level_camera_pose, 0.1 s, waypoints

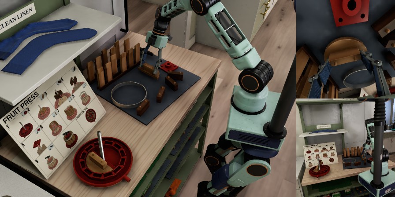R 3 1047 1364, -26 92 -29, 76 0 -65, 79. Base. Camera 1108, 0 68 73, 100 0 0
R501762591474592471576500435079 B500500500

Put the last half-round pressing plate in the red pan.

R498758584475592470577500436070
